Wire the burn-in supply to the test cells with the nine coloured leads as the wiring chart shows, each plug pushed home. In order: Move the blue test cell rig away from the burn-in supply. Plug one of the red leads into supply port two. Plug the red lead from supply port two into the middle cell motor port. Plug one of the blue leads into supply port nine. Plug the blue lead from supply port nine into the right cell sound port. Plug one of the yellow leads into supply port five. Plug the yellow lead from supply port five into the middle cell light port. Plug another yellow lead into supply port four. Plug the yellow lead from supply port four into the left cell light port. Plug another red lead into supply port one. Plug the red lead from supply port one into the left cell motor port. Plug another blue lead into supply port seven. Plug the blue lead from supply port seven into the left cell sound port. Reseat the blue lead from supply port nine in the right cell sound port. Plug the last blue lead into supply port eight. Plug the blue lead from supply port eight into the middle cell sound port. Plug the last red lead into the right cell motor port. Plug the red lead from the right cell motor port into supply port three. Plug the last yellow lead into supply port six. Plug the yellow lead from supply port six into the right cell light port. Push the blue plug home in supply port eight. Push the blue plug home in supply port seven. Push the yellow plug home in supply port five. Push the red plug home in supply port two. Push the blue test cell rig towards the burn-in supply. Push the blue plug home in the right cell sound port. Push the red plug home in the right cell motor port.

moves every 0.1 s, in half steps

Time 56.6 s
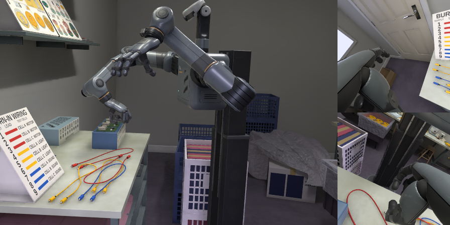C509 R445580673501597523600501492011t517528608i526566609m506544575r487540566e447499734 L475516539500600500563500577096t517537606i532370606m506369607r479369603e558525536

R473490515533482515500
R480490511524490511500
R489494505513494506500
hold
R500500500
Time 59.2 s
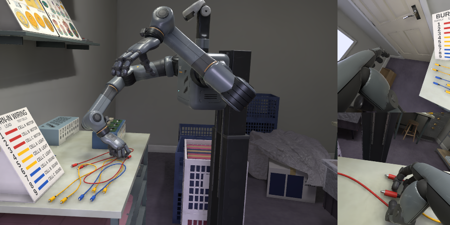C509 R447619660508595531590506457011t518527608i526565608m506544575r487540566e446524717 L475516540500600500563500577096t517537606i532370606m506369607r479369603e558525536

Ri500500501
hold
Rt499503500i500498500
R502502501500500500500t499505500i499495500
hold
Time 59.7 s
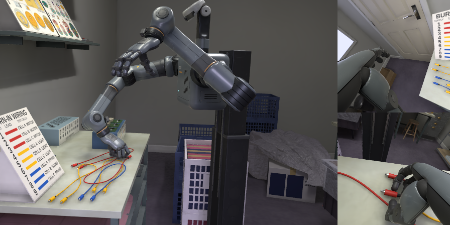C509 R447619660508595531590507457008t518529607i525562609m506544575r487540566e446524717 L475516540500600500563500577096t517537606i532370606m506369607r479369603e558525536

Rt499499500i499495500
R503502499500500500500i500495500
Ri500495500
Ri500495500
Ri500495500
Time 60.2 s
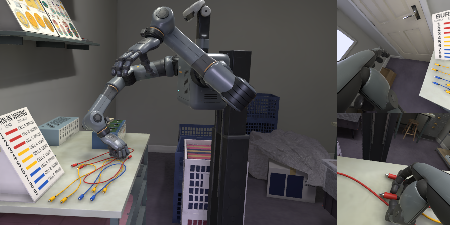C509 R448619660507595531590507457006t517528607i525555609m506544575r487540566e446524717 L475516540500600500563500577096t517537606i532370606m506369607r479369603e558525536

Ri500495500
Ri500495499
Ri500497499
Rt500502500i500498498
Rt500504499i500497497m500500497r500500497
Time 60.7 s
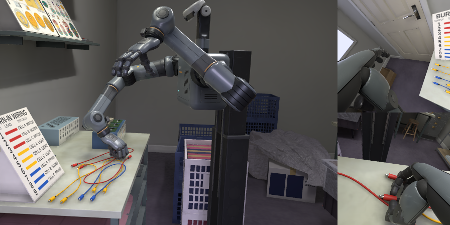C509 R448619660507595531590507457003t518528607i524551609m506544575r487540566e446524717 L475516540500600500563500577096t517537606i532370606m506369607r479369603e558525536

hold
Rt500503499i500496498m500500497r500500497
Rt500503499m500500497r500500497
Rm500500497r500500497
Rt500505499i499493497m500500497
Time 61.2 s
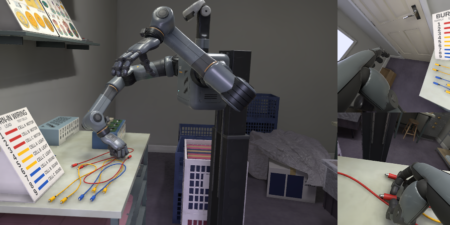C509 R448619660507595531590507457001t518530607i524552609m506544570r487540561e446524717 L475516540500600500563500577096t517537606i532370606m506369607r479369603e558525536

Rt501509497i499490494m500500497r500501498
Rt501513494i499486491m500500497r500501498
Rt502514494m500500497r500501498
Rm500500497r500501498
R500494500t502514494r500501498
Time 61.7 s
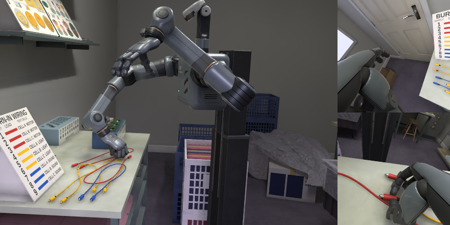C509 R448618660507595531590507457001t517530608i524551609m506544565r487542558e446524717 L475516540500600500563500577096t517537606i532370606m506369607r479369603e558525536

R502482501i499486490m500501498
R501462503t502512495i499488492r500501498
R502444511500496500500t502508497i499491494
R505426532500490500500t502507497i500492495m500500499
R509412554500484500500
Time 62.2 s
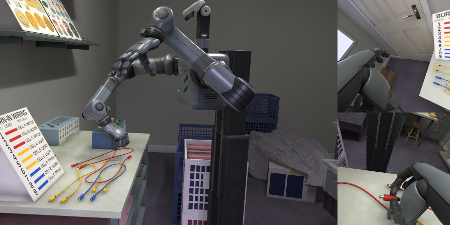C509 R448604664505595531592507462001t516531608i524551610m506545563r486543556e445515723 L475516539500600500563500577096t517537606i532370606m506369607r479369603e558525536

R515414578502476501500t502509497i499491494
R518426595503470499500t502510496i499489493e517428567
R519438607503466499500t502512495i499488492
R517448613503464499500t503513495i499487491
R515456619502462501500t503514494i499486490
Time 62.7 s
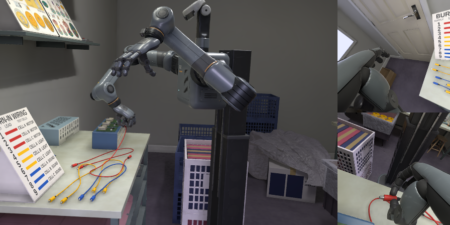C509 R453586692494595531599509491001t516531608i524550610m506545563r486543556e451498743 L475516539500600500563500577096t517537606i532370606m506369607r479369603e559525536

R516462622502460501500
R517468623504458501500
R515472624504456501500
R514478626503454499500
R512480627502452501500
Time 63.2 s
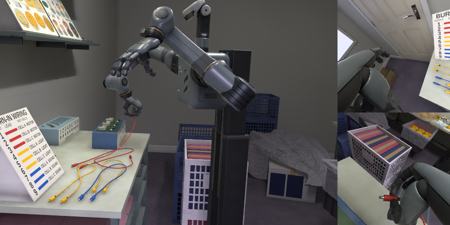C509 R456579725480595525594512532001t515531608i524550610m506545563r486543556e469488765 L475516539500600500563500577096t517537606i532370606m506369607r479369603e558525536

R514486628502452501500
R514490626502450501500
R512494620503448499500e641508555
R511498614503448499500e653518542
R511506604502450501500
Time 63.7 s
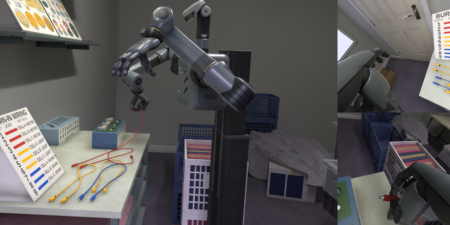C509 R458577756468594511568515572001t515531608i524550610m506545563r486543556e507489782 L475516540500600500563500577096t517537606i532370606m506369607r479369603e558525536

R510512592499450502500
R510520577500448500500
R508530559500448500500
R501548513500452500500
R495564472500460500500
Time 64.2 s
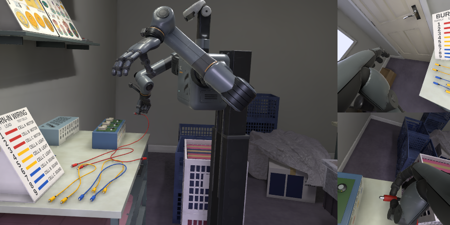C509 R459586767466594494529517594001t515531608i524550610m506545563r486543556e531489781 L476515540500600500563500577096t517537606i532370606m506369607r479369603e558525536

R492576458500474500500
R494578467e382496506
R496570481e392502502
R500556493500500500500e426512498
R501530498e461508497
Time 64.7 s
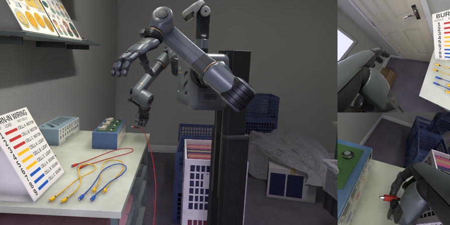C509 R458604761467594491522517596000t515531608i524550610m506545563r486543556e506489782 L475516540500600500563500577096t517537606i532370606m506369607r479369603e558525536

Re486502500
Rt504512495i499488491
Rt504508497i499491494
Rt504507498i500493495
hold
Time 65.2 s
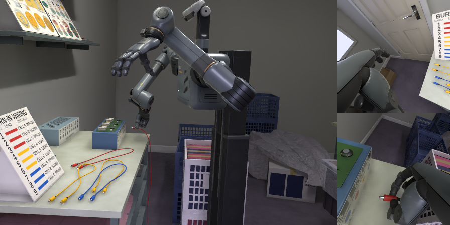C509 R458605761467594491522517596001t516530608i524550610m506545563r486543556e504489782 L475516540500600500563500577096t517537606i532370606m506369607r479369603e558525536

Rt503507497
hold
hold
hold
hold
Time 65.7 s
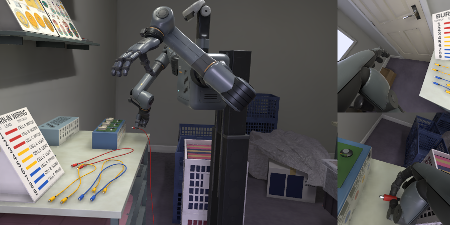C509 R458605761467594491522517596001t516530608i524551610m506545563r486543556e504489782 L475516540500600500563500577096t517537606i532370606m506369607r479369603e558525536

hold
hold
hold
hold
hold
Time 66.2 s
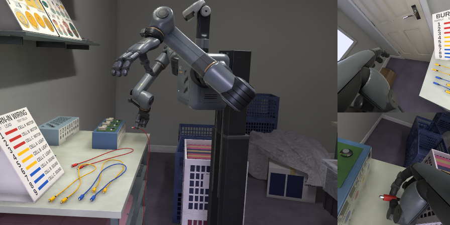C509 R458605761467594491522517596001t516530608i524551610m506545563r486543556e504489782 L475516540500600500563500577096t517537606i532370606m506369607r479369603e558525536

hold
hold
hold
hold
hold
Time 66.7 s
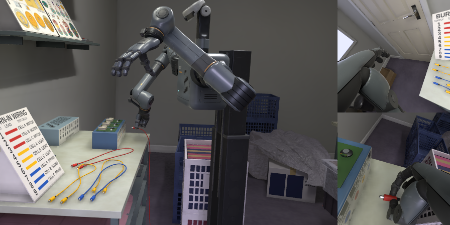C509 R458605761467594491522517596001t516530608i524551610m506545563r486543556e504489782 L475516540500600500563500577096t517537606i532370606m506369607r479369603e558525536

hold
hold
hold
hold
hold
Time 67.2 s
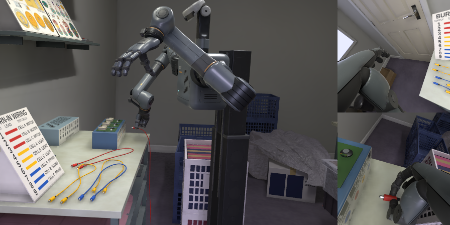C509 R458605761467594491522517596001t516530608i524551610m506545563r486543556e504489782 L475516540500600500563500577096t517537606i532370606m506369607r479369603e558525536

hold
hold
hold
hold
R495472497500498500500
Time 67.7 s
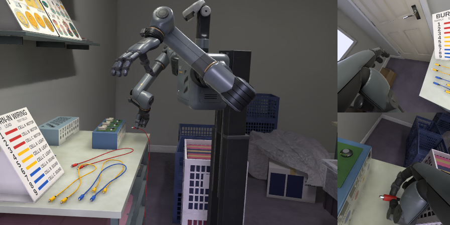C509 R458604761467594491522517596001t516530608i524551610m506545563r486543556e504489782 L475516540500600500563500577096t517537606i532370606m506369607r479369603e558525536

R487444487500496500500
R472426464501490498500
R453420441501484498500t502509497i499491494
R438428424502480497500t502510496i499490493
R432444412502476497500t502511495i499489492
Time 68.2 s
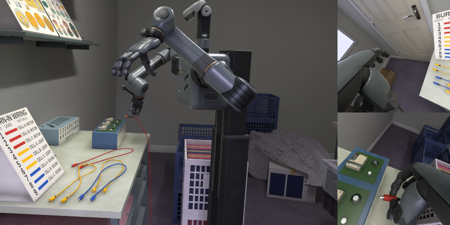C509 R447585747470595488509515598001t516530608i524550610m506545563r486543556e508488782 L475515540500600500563500577096t517537606i532370606m506369607r479369603e558525536

R431456402504472498500t503513495i499488491
R436466396504470498500t503514494i499487490
R442476390504468498500i499486489
R447484386504466498500
R458492381504464498500
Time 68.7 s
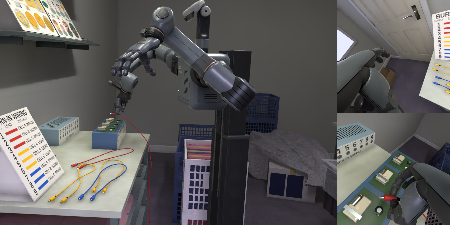C509 R432578718476596484479511597000t515531608i524550610m506545563r486543556e480488772 L475516540500600500563500577096t517537606i532370606m506369607r479369603e558525536

R469502379504464498500e403502426
R480514377506462499500e406506414
R491526378506462499500
R505540382506464499500
R517552390506464499500
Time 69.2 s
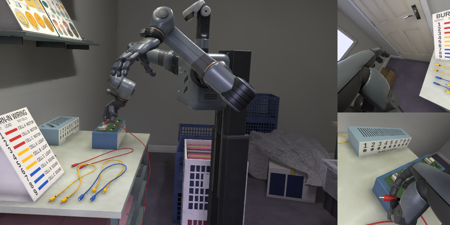C509 R429585685484597483447506585000t515531608i524550610m506545563r486543556e455492749 L475516539500600500563500577096t517537606i532370606m506369607r479369603e558525536

R525568403504468501500
R529582415502472501500
R525596435502478501500
R520600456502484501500
R514586476500490500500
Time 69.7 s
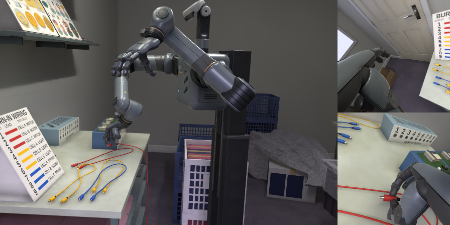C509 R436609666488598483431503572000t515531608i524550610m506545563r486543556e445508725 L475516539500600500563500577096t517537606i532370606m506369607r479369603e558525536

R506562492
R503538499
R502522501t504512495i499488491
R499516502t504511495
R499514502t503507497i500493495
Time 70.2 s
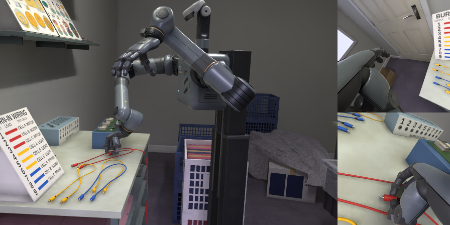C509 R436617666488598483430504572001t516531608i524550610m506545563r486543556e445515722 L475516540500600500563500577096t517537606i532370606m506369607r479369603e558525536

R502508501t501502499i500497498
Rt499500500i500501500
Rt499499500
Rt500498500i500502500
Rt500497500i500502500
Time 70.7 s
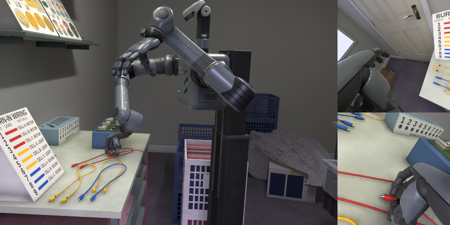C509 R437618666488598483430504572004t515528608i524553610m506545563r486543556e445516722 L475516540500600500563500577096t517537606i532370606m506369607r479369603e558525536

Rt501494501i501507500m500500502r500499502
Rt501492499i501513499m500499506r500499505
Rt501495500i501511499m500500507r500497507
Rt501500499m500500506r500498507
R500498500t501503500m500500506r500499505
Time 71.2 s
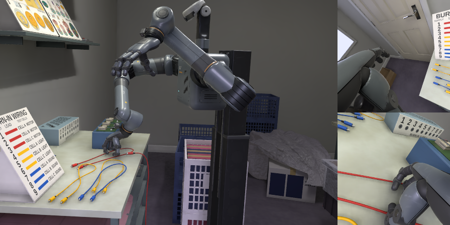C509 R437618666488598483430504571016t516523608i526565609m506545570r487540564e445516722 L475516540500600500563500577096t517537606i532370606m506369607r479369603e558525536

R499486502500498500500t501505500r500500504
R501476503499496502500m500499504
R503478509495488504500
R505486518492480504500
R505492521489478505500t500501500
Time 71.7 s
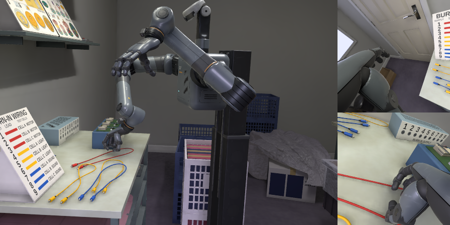C509 R437613668488597477423505563011t517527608i526565609m506543575r487540567e445511726 L475516539500600500563500577096t517537606i532370606m506369607r479369603e558525536

R506494519488478504500
R504494515491482503500
R502496511493488503500
hold
R502500501500498500500
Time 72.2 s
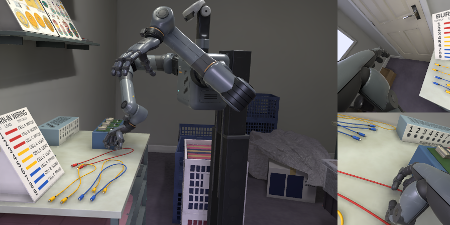C509 R438612671488594469416507553010t517528608i526565609m506543575r487540567e447507734 L475516540500600500563500577096t517537606i532370606m506369607r479369603e558525536

hold
R500500500
hold
hold
hold
